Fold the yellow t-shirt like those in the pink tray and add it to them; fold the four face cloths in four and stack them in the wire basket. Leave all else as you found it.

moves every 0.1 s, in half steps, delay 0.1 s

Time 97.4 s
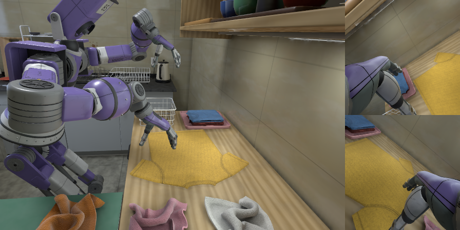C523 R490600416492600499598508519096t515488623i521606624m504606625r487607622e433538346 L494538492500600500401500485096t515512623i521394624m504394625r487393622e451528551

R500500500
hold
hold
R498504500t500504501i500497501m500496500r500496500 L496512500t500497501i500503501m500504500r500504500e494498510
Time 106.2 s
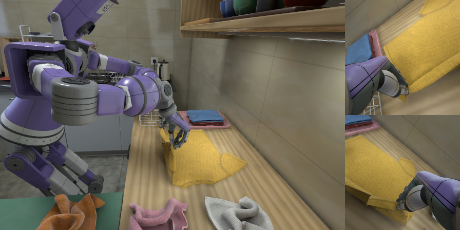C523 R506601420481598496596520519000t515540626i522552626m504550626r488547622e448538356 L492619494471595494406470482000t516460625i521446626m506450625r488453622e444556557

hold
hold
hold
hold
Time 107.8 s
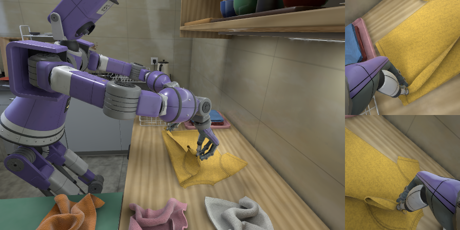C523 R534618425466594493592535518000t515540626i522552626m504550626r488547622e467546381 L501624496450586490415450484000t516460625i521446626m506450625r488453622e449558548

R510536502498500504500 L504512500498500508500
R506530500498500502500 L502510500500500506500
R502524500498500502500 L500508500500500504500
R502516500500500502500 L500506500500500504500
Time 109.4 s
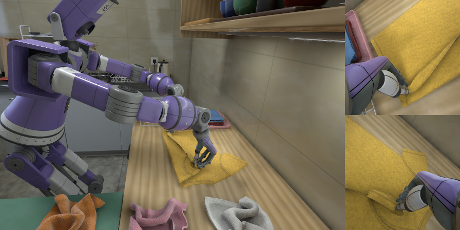C523 R531626425462592493591539518000t515540626i522552626m504550626r488547622e467550383 L501627496445583489419444484000t516460625i521446626m506450625r488453622e450559545

hold
hold
hold
R504498500t506544475i497474487m501487493r500501500 L502498500t505457475m499512493r500499500
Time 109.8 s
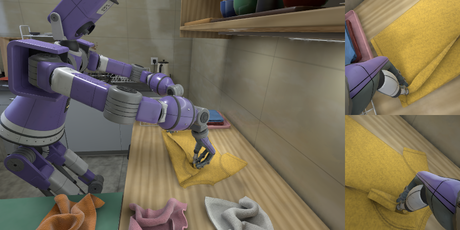C523 R530626424462592493590539518000t515540626i522552626m504550626r488547622e467550383 L501627496445583489419444484000t516460625i521446626m506450625r488453622e450559545

R506498500500500498500t504530486i498486493m500496496r499507501 L506496500500500498500t502472486i498514493m499503497r499493501
R510496502500500496500t501502496i499506499m500512499r499516501 L512494502500500496500t499499496i499496498m498489499r499484501
R514494502500500496500t501483499i500517500m501518500r499523500 L514492504502500494500t498517499i500485500m497483500r499478500
R516492504502500494500t501479499i500519500m501516500r501517499 L514488504502500492500t499521500i501483500m498484500r501483499
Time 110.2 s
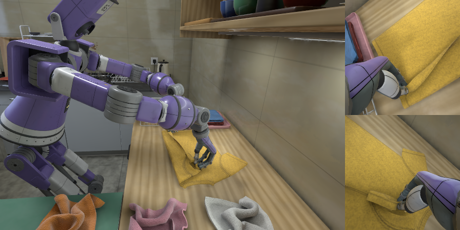C523 R532626425463593493591537518000t514541624i521556626m504557624r487558623e467550383 L503626496446584489418445484001t516459623i520443625m505444624r487442623e451559544

R514492504502500494500t501480500i500515499m500512500 L514488502502500492500i501486500m499487500
R512490502500500494500t500493500i500505499m500505500r501503499 L514488502500500492500t499507500i500495499m499494500r501496499e504488502
R514488502500500496500 L512488502500500494500t500501500m500498501
R514490504502500496500t500501501r500501500 L510488502502500494500i500501500r500499500
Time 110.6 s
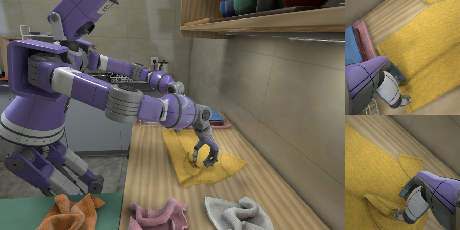C523 R535623425467594494593533518036t515521624i521572625m504572625r488571621e468549384 L506623497451587490415450484036t515479624i521428625m504428625r488428621e451556545

R512490504502500496500 L510490502502500492500
R510488500500500496500t500501500 L512490502502500492500
R510488500500500496500 L510490502500500494500
R508490502 L508490500500500496500
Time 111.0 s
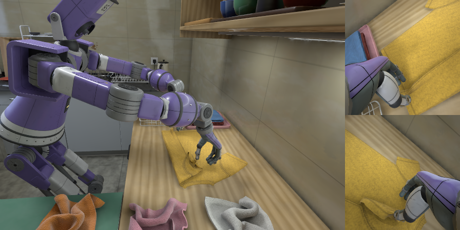C523 R538621426470595494593531518035t515522624i521572625m504572625r488572622e468549385 L509621497455589492413455483035t515478624i521428625m504429626r488428622e451555546

R506490502500500498500 L506492502502500496500
R504486500502500494500 L504486500502500490500
R502480500502500488500 L502480500502500484500
R502472500504500484500e490480472 L500472498504500478500
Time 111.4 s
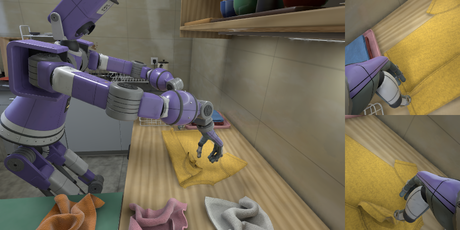C523 R539619426473596495594527518035t515522624i521572625m504572625r488572622e468548384 L510619497461592492410460483035t515478624i521428625m504429626r488428622e451554547

R502466502504500482500 L502466498506500474500
R504462500504500480500 L502462498506500472500
R502466500504500480500 L502464498506500474500
R502470500504500482500 L502468500504500476500
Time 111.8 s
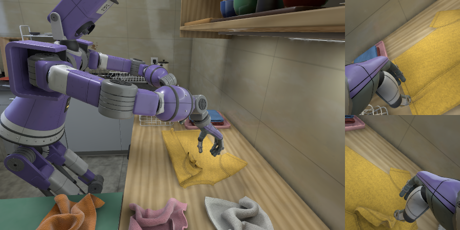C523 R540611426487599498597513519035t515522624i521572625m504572625r488572622e466544378 L511612497479598496404479481035t515478624i521428625m504429626r488428622e449552552

R502476502502500488500 L502478498504500482500
R502486500502500494500 L502488500502500490500e498490506
hold
hold
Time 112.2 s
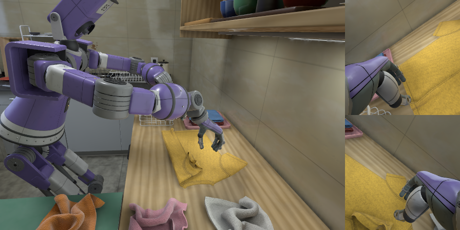C523 R541607426495600499598505519035t515522624i521572625m504572625r488572622e463542374 L512608497490600498402490481035t515478624i521428625m504429626r488428622e447550554

hold
hold
hold
R488502500
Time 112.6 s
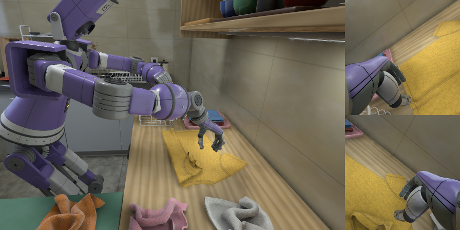C523 R541607426495600499598505519035t515522624i521572625m504572625r488572622e463542374 L512608497490599498402490481035t515478624i521428625m504429626r488428622e447549554

R474504498498500502500
R456508496498500506500
R442512496498500508500
R436520496498500510500
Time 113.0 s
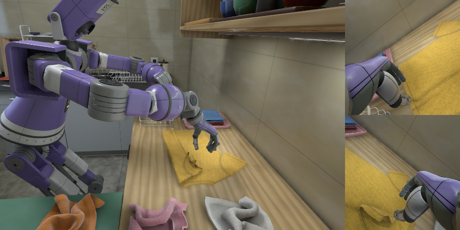C523 R534609426492600498598508519035t515522624i521572625m504572625r488572622e461543371 L512608497490599498402490481035t515478624i521428625m504429626r488428622e447550554

R438524496498500510500e484498478
R440530496498500512500
R444534498498500514500
R452542498498500516500
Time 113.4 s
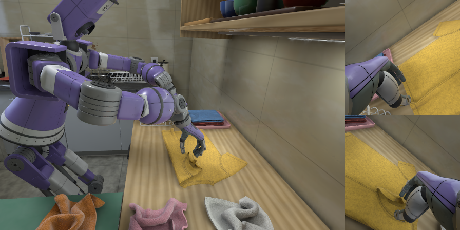C523 R519615425484599497597517519035t515522624i521572625m504572625r488572622e457543365 L512608497490599498402490481035t515478624i521428625m504429626r488428622e447550554

R462548500498500516500
R482542502498500512500
R498532502
R508518502
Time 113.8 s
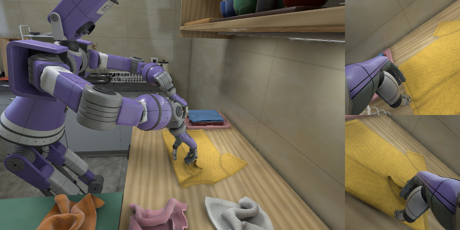C523 R514623425476597496595525519035t515522624i521572625m504572625r488572622e457546366 L512608497490599498402490481035t515478624i521428625m504429626r488428622e447550554

R512508502500500498500
R516502504
R518500504500500498500
R522500504500500496500
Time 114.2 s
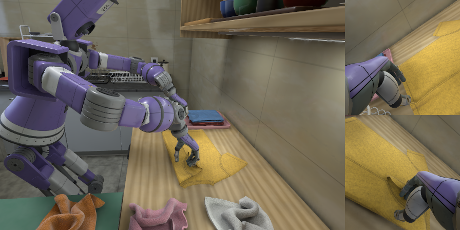C523 R517625426476597496595524519035t515522624i521572625m504572625r488572622e459548368 L512608497490599498402490481035t515478624i521428625m504429626r488428622e447550554

R526502504
R530502506502500496500e512498516
R534502506502500494500
R536502508502500494500
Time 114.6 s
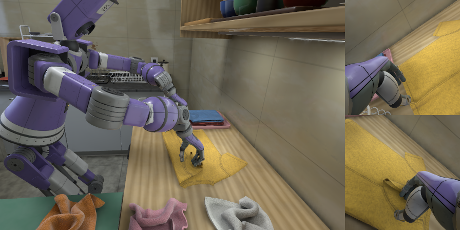C523 R523625427479598496596521519035t515522624i521572625m504572625r488572622e460548371 L512608497490599498402490481035t515478624i521428625m504429626r488428622e447550554

R536502508500500494500
R536502508500500494500
R534502508502500494500
R534504508502500492500
